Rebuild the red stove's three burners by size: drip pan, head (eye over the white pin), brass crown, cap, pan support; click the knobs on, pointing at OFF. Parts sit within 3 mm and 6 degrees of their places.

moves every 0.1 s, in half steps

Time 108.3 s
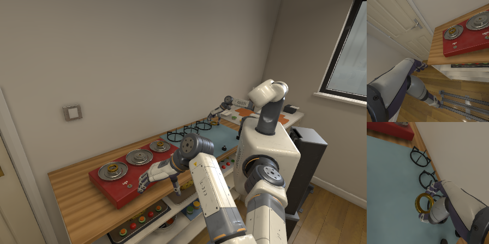C524 R571657595501600500400501503056t515511624i524583625m506582625r489543557l478541552e653604540 L489615365500600500598500479096t515512623i521394624m504394625r487393622l472396602e541599287

R415496422498482501500t502523497i499488499m500489498
R416496423500484500500t501521497i499489499m500490498l500501499
R418496422500484500500t501518498i499490499m500492499r500501499
R417496420498482501500t501516498i499491499
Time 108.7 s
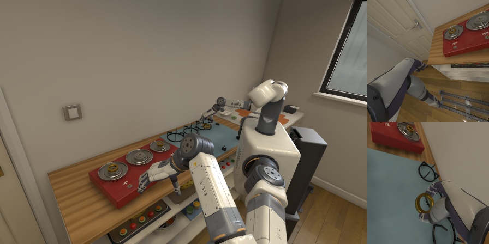C524 R553657579501600500400501490057t515511624i524583625m506582625r490543556l478542551e648603544 L489615365500600500598500479096t515512623i521394624m504394625r487393622l472396602e541599287

R415496422498482501500t501515499i499492500m500493499
R415496422500482500500t501514499
R414496420500482500500i499493500
R415496422498484501500t501518498i499491499m500492499
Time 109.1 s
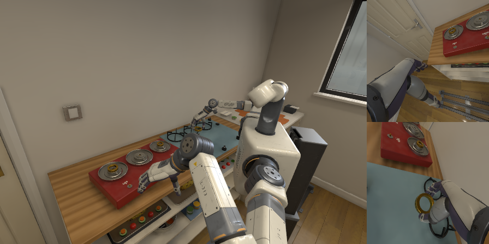C524 R535656562501600500403501477057t515510624i524583626m506582625r490543556l478542551e637602551 L489615365500600500598500479096t515512623i521394624m504394625r487393622l472396602e541599287

R415494422498484501500t501522497i499489499m500490498
R418496422500482500500t501523497
R417496420500482500500t501522497
R417496420500482500500t502520497i499490499
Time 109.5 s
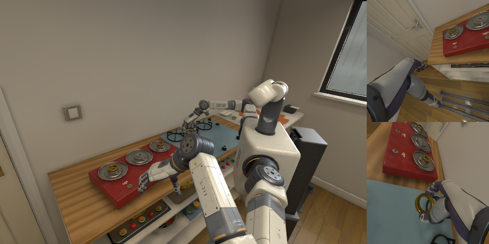C524 R517655546501600500406501465057t514511624i524583626m506582625r490543556l478542551e620604557 L489615365500600500598500479096t515512623i521394624m504394625r487393622l472396602e541599287

R415494422500482503500
R415496422500484503500t502518498i499491499m501492498
R415496422500484500500e397506508
R418496422500482500500t501517498e393502500
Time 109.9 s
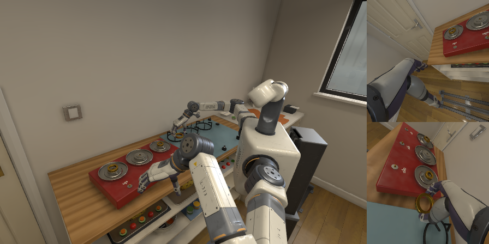C524 R499655529501600500411501454057t515511624i524583625m507582625r490543556l478542551e599606560 L489615365500600500598500479096t515512623i521394624m504394625r487393622l472396602e541599287

R416494423501482502500e394502492
R417496420500484500500e394504485
R417494420498484501500e392504476
R417496420498482501500e394502469
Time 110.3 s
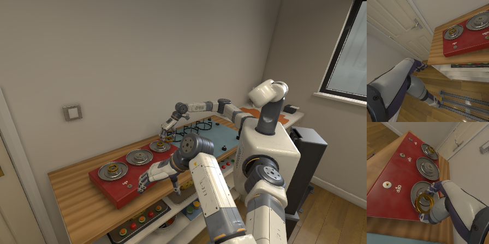C524 R481654512501600500418501443057t515511624i524583625m507582625r490543556l478542551e576607557 L489615365500600500598500479096t515512623i521394624m504394625r487393622l472396602e541599287

R415496422501482502500
R416496423501484502500
R417496420498484501500
R418496422498482501500
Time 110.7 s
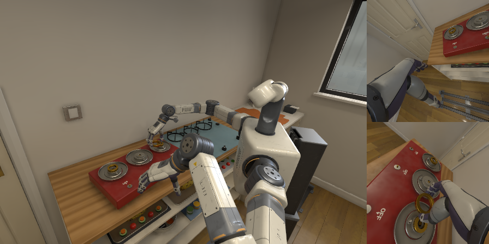C524 R463653496501600500426500433057t515511624i524583625m507582625r490543556l478542551e553608548 L489615365500600500598500479096t515512623i521394624m504394625r487393622l472396602e540599287

R421496425501482502500
R425498431501486502500e420500431
R439500441500488500500e435496437
R451504454498490501500
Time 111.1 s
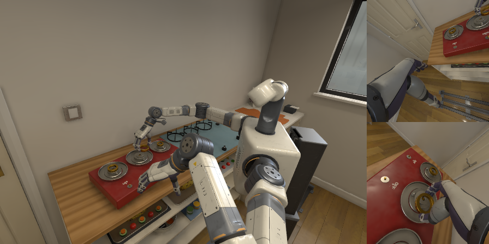C524 R447653481501600500434501425057t515511624i524583625m507582625r490543556l478542551e536608533 L489615365500600500598500479096t515512623i521394624m504394625r487393622l472396602e541599287

R469510471500494503500
R484514487
R496518498
R501518502500500500500
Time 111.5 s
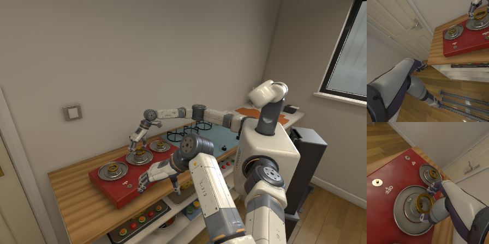C524 R443656477500600500436500423057t515511624i524583625m507582625r490543556l478542551e532610528 L489615365500600500598500479096t515512623i521394624m504394625r487393622l472396602e540599287

R503512500
R500506500
hold
hold
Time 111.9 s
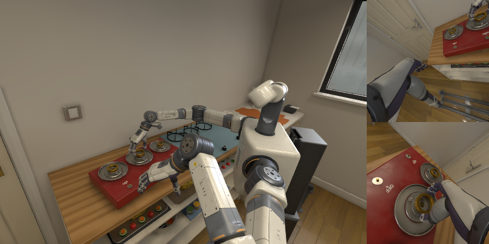C524 R443658477500600500436500423057t515511624i524583625m507582625r490543556l478542551e532611528 L489615365500600500598500479096t515512623i521394624m504394625r487393622l472396602e540599287

hold
R500502500
R500504500502500499500
R500508500
R500508500
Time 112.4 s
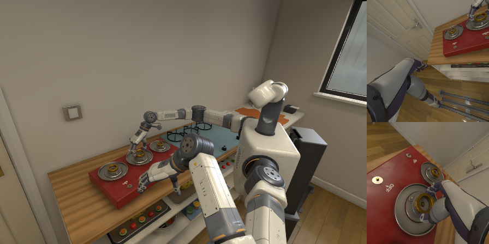C524 R443659477501600501436501423057t515511624i524583625m507582625r490543556l478542551e531611528 L489615365500600500598500479096t515512623i521394624m504394625r487393622l472396602e540599287

R500510500
R500510500
R500508500
R500508500
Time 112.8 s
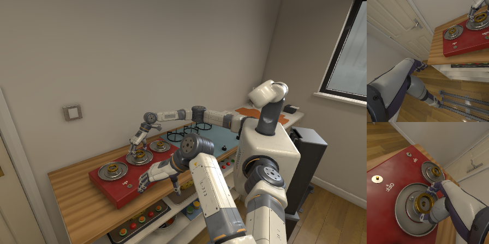C524 R443661477501600501436501423057t515511624i524583625m507582625r490543556l478542551e531612528 L489615365500600500598500479096t515512623i521394624m504394625r487393622l472396602e540599287

hold
Rt501519498
Rt501520498
Rm500491499
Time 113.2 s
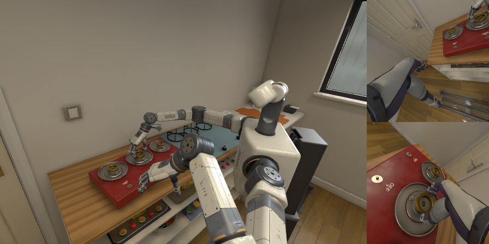C524 R443661477501600501436501423057t515511624i524583625m507582625r490543556l478542551e531612528 L489615365500600500598500479096t515512623i521394624m504394625r487393622l472396602e540599287

hold
R500498500
R500492500
R501494502
